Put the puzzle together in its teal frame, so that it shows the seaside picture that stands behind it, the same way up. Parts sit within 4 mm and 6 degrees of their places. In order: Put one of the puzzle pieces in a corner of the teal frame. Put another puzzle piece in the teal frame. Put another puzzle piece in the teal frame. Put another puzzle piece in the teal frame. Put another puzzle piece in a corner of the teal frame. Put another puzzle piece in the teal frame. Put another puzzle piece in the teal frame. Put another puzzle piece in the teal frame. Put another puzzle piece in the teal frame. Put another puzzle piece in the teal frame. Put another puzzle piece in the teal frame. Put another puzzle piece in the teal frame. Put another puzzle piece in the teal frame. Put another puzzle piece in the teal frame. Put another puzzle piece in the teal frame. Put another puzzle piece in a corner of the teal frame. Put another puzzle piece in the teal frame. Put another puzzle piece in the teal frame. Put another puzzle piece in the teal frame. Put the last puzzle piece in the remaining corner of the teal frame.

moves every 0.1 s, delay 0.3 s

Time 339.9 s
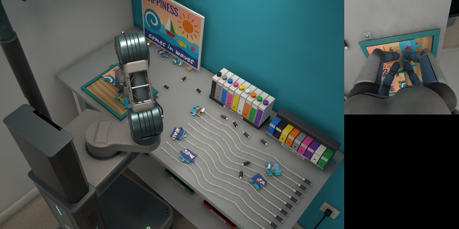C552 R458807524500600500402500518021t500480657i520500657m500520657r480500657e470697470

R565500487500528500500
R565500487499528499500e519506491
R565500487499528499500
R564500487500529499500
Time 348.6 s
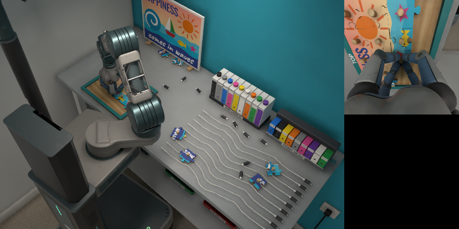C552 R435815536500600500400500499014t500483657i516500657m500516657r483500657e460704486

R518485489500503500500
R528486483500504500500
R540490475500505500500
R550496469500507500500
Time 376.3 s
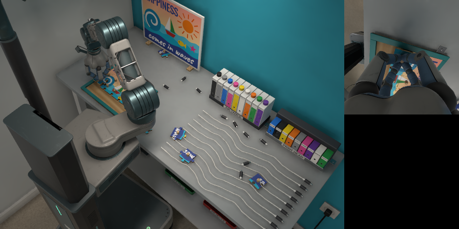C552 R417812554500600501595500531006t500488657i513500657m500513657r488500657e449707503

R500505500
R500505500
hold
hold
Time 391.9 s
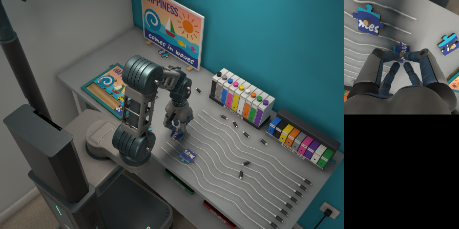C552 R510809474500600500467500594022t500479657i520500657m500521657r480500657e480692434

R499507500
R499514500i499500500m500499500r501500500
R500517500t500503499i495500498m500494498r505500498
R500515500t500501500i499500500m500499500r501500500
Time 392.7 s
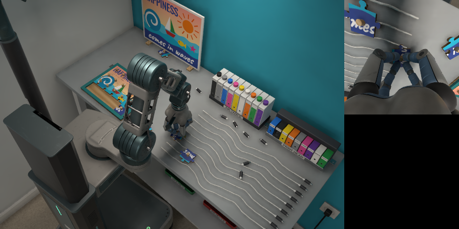C552 R509816475500600500466500594018t500481657i518500657m500518657r482500657e483693438

R500500500t500505500i496500501m500496501r504500501
Rt500506500i495500500m500495500r505500500
Rt500501499i499500499m500499499r501500499
Rt500504497i494500496m500493496r507500496
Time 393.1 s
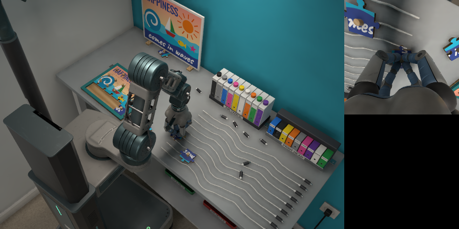C552 R509817475500600500466500594010t500485658i515500657m500514658r485500657e484694439

R500501500t500507495i488500493m500487492r512500493
Rt500510494i485500491m500484490r515500491
Rt500509495i486500492m500485491
hold
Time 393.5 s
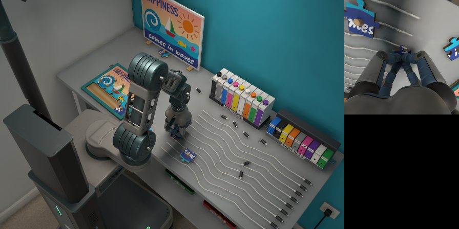C552 R509817475500600500466500594008t500486657i514500657m500513658r486500658e484694439

hold
R500493500
R499487501
R495481503499497500500
R488479507499494500500
R476481514500488500500
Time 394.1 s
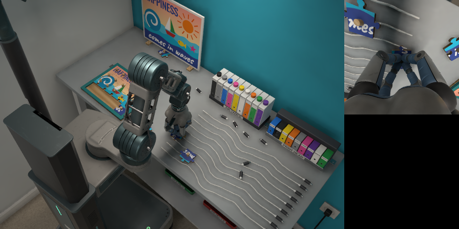C552 R509816475500600500466500594006t500487657i513500657m500513657r487500657e483694438

R464486520500483500500
R452493527500477501500
R443498532500473501500e492501515
R439501534500471501500e493502522
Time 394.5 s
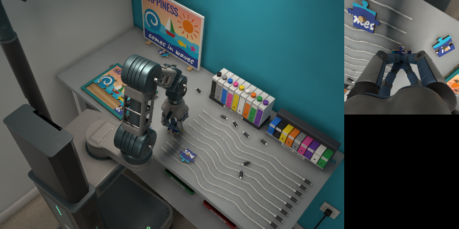C552 R504808478501600500458500591006t500487657i513500657m500513657r487500657e478691434

R437500535500470500500e494503528
R438500536500470500500e493503533
R438500535500470501500
R438500534500470501500
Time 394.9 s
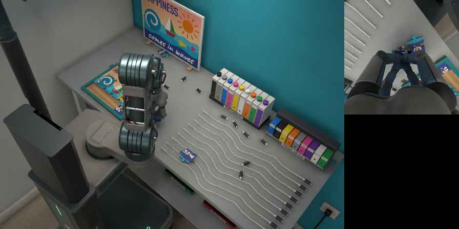C552 R482806490500600500428501569006t500487657i513500657m500513657r487500657e475691439

R440501534500471501500
R447501530500475501500
R457500524501479501500
R471503516501486501500
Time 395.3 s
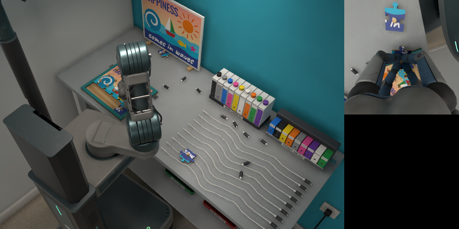C552 R456806506501600500405501532006t500487657i513500657m500513657r487500657e471692455

R483507510500492501500
R492509505500496500500
R498509502
R500508500
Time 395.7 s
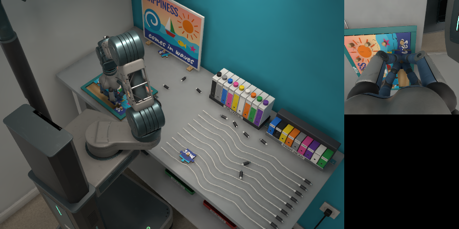C552 R438807516500600500400500501006t500487657i513500657m500513657r487500657e465695468

R501506499
R500504500
R500502500
hold
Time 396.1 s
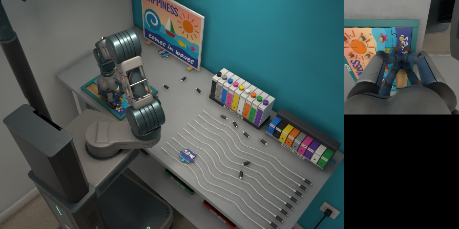C552 R436810518501600499400501498006t500487657i513500657m500513657r487500657e463697472

hold
hold
R500502500
R500505499
R500506499
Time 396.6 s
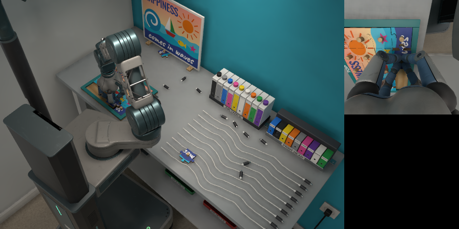C552 R436812518500600500400500498006t500487657i513500657m500513657r487500657e462697473

R500506500
R500506500
R500506500
hold
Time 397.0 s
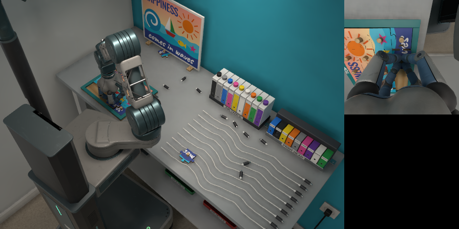C552 R436813517501600500400501498006t500487657i513500657m500513657r487500657e462697473

hold
R500500500
hold
hold
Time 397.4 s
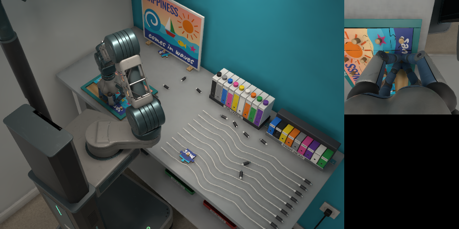C552 R436815517501600500400501498006t500487657i513500657m500513657r487500657e461698475

Rt500505497i491500495m500490495r509500495
Rt500501499i498500499m500498499r502500499
Rt500499500i502500500m500502500r498500500
Rt500497500i503500500m500503500r497500500
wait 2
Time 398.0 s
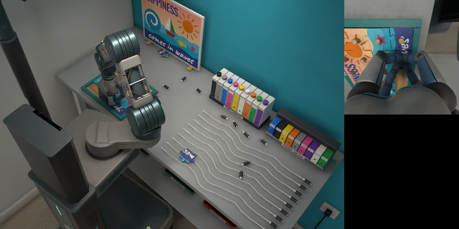C552 R436815517500600500400500498008t500486657i513500657m500513657r487500657e461698475

R500498500t500497500i504500500m500504500r496500500
R500494500t500497500m500505500
R502489499r496500500
R506486496500502500500t500498501i502500501
R511485490500504500500
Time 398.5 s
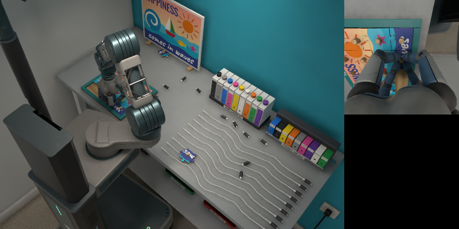C552 R436815517500600500400500498014t500483657i517500657m500516657r483500657e461698475

R520486482500508500500
R530489474500511500500
R540494466500514500500
R546498461500517500500
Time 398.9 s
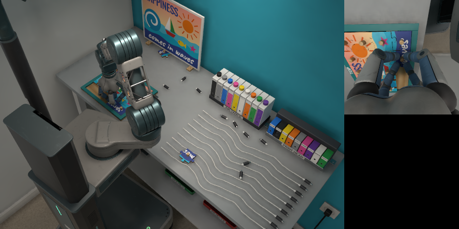C552 R438810515500600500400500500021t500480657i520500658m500520657r480500657e464696470

R548500458500518500500
R546500460499517500500
R540500465499515500500e501498460
R531501473499512500500e494501469
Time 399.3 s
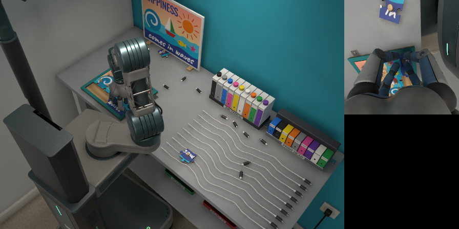C552 R453807502500600500402500520022t500480658i520500658m500520657r480500657e472691454

R520504481500508499500e493502484
R512507491500505499500e497501495
R506505497
hold
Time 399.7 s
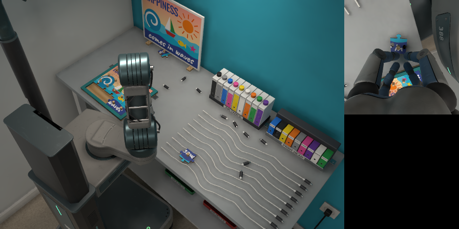C552 R470807487499600500409499541022t500480658i520500658m500520657r480500657e473690437

R500500500
hold
hold
R500505500
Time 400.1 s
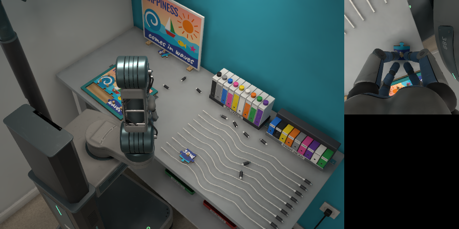C552 R473809484500600500411500545022t500480658i520500658m500520657r480500657e472690435

R500512500t500501500i499500500m500499501r501500501
R500516500
R500516500t500502500i498500500
R500512500m500499500r502500500
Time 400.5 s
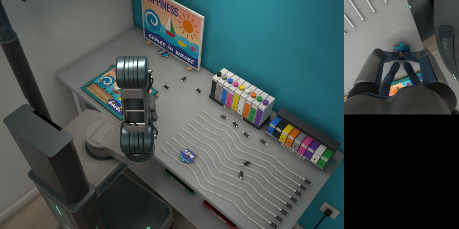C552 R473810484500600500411500545022t500480658i520500658m500520657r480500657e472691436

R500508500t500503500i497500500m500497500r503500500
Rt500505500i494500500m500494500r506500500
Rt500505500r506500500
Rt500505500i494500500m500494500r506500500
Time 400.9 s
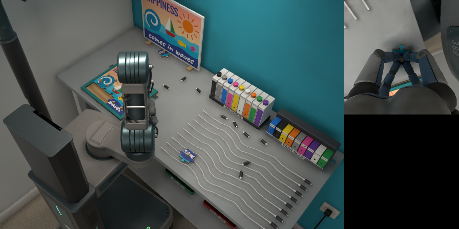C552 R473816484500600500411500545019t500481658i519500658m500520658r481500658e473692442

Rt500500499i499500499m500494499r506500499
Rm500496499r501500499
Rt500505497i493500496m500494496r507500496
R500501500t500510496i486500494m500489494r511500494
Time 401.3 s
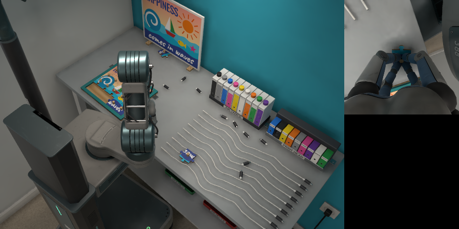C552 R473817484500600500411500545010t500485658i514500658m500514658r486500658e473692443

Rt500513494i482500491m500485491r516500491
Rt500511495
Rr516500491
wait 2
R500494500e497500493
R499487501500499500500e497498486
R497481502500496500500
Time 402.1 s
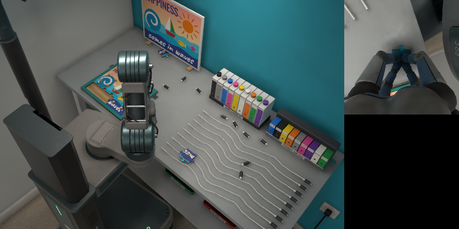C552 R473817484500600500411500545006t500487657i513500658m500512657r488500657e473692443

R494479507500491500500
R487481512500484500500
R480486517500476500500
R473493524499467500500
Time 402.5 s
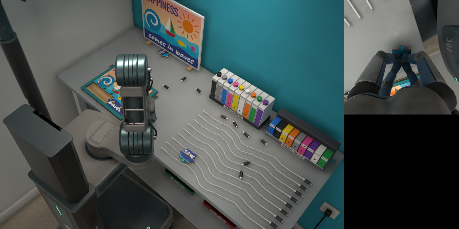C552 R472811485500600500409500542006t500487657i513500658m500512657r488500657e472691439

R469498528499461500500
R467500529500459501500
R467500529500459501500
R467500529500459500500
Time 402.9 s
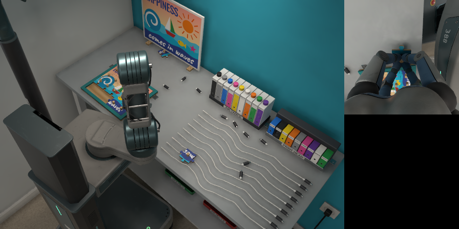C552 R463806493500600500400500503006t500487657i513500658m500512657r488500657e473691441

R466500530501458500500
R466500529501458501500
R467500529500459501500
R467500529500459500500
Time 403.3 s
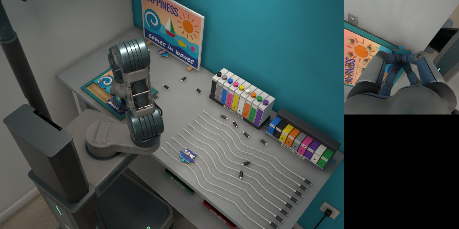C552 R449806506500600499416500446006t500487657i513500658m500512657r488500657e471692455

R468500528501460500500
R472500525501464500500
R477501521501471501500
R484503514501480501500
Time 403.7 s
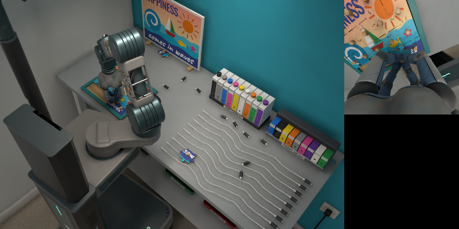C552 R435806518500600499462499408006t500487657i513500658m500512657r488500657e465694470

R490506508501487500500
R496509504500494500500
R499510502i484499491r516499491
R500508500i484499491r516499491
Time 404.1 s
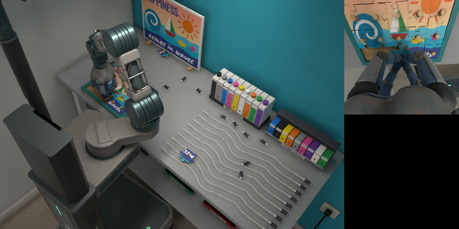C552 R427807526500600500499500400006t500487657i513500658m500512657r488500657e460696480

R500506499i484499491r516499491
R500504500i484499491r516499491
Ri484499491r516499491
Ri484499491r516499491
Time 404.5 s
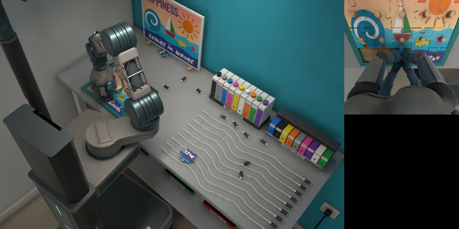C552 R426811527500600499502499400006t500487657i513500658m500512657r488500657e458698483

Ri484498491r516498491
Ri484498491r516498491
Ri484498491r516498491
Ri484498491r516498491
R500501499i484498491r516498491
R500504499i484498491r516498491
R501506499i484498491r516498491
R501506499i484498491r516498491
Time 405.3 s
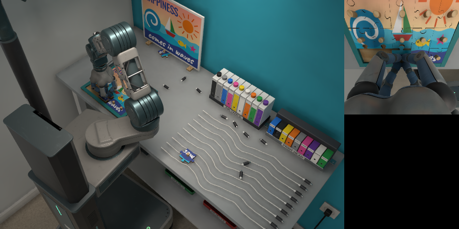C552 R426812527500600500502500400006t500487657i513500658m500512657r488500657e458698483

R500505500i484498491r516498491
R500505500i484498491r516498491
R500505500i484498491r516498491
Ri483498491r516498491
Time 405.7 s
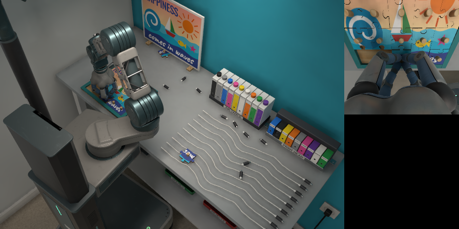C552 R427814526500600500502500400006t500487657i513500658m500512657r488500657e457699484

Ri483498491r516498491
Ri484498491r516498491
Ri484498491r516498491
Rt500509496i485498492m501486492r514498492
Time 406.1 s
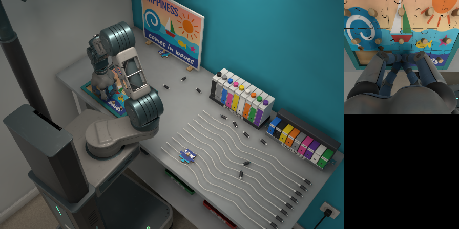C552 R427815526500600500502500400006t500487657i513500657m500512657r488500657e456699485

Rt500504498i493499497m500494497r507499497
Rt500499500i501500500m500501500r499500500
Rt500497500i503500500m500503500r497500500
Rt500496500i504500500m500504500r496500500
hold
Rt500499500r498500500
Ri502500500
Rt500499500i504500500m500503500r497500500
R500496500t500497500i505500500m500504500r496500500
R500491500i503500500
R503487497500501500500e507496488
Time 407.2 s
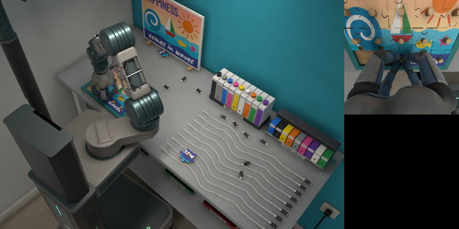C552 R427815526500600500502500400015t500482657i517500657m500517658r483500658e456699485

R508485494500504500500
R517486486500508500500
R526488478500512500500
R536491470500517500500
